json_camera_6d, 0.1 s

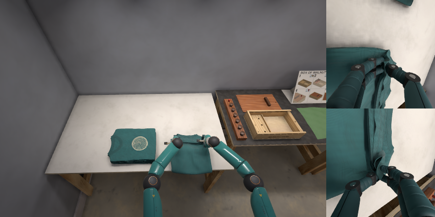R 317 249 1289, -2 15 99, -1 -99 15, 0, tips 0 -7 145, 12 6 147, -12 4 147. L 91 261 1292, 0 17 99, -2 -99 17, 0, tips 0 13 144, 12 0 146, -12 1 146. Base. Camera 1201, -1 -65 -76
{"right": {"position": [0.317, 0.249, 1.289], "rotation": [-1.000, 0.003, -0.025, -0.007, -0.988, 0.153], "gripper": 0.000, "thumb": [0.000, -0.007, 0.145], "index": [0.012, 0.006, 0.147], "middle": [-0.012, 0.004, 0.147]}, "left": {"position": [0.091, 0.261, 1.292], "rotation": [-1.000, 0.016, 0.000, -0.015, -0.986, 0.166], "gripper": 0.000, "thumb": [0.000, 0.013, 0.144], "index": [0.012, 0.000, 0.146], "middle": [-0.012, 0.001, 0.146]}, "base": [0.000, 0.000, 0.000]}

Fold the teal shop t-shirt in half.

{"right": {"position": [0.317, 0.247, 1.286], "rotation": [-1.000, 0.003, -0.025, -0.007, -0.988, 0.153], "gripper": 0.000, "thumb": [0.000, 0.025, 0.123], "index": [0.012, -0.021, 0.131], "middle": [-0.012, -0.022, 0.131]}, "left": {"position": [0.091, 0.259, 1.288], "rotation": [-1.000, 0.016, 0.002, -0.016, -0.986, 0.166], "gripper": 0.000, "thumb": [0.000, -0.017, 0.126], "index": [0.012, 0.025, 0.131], "middle": [-0.012, 0.024, 0.130]}, "base": [0.000, 0.000, 0.000]}
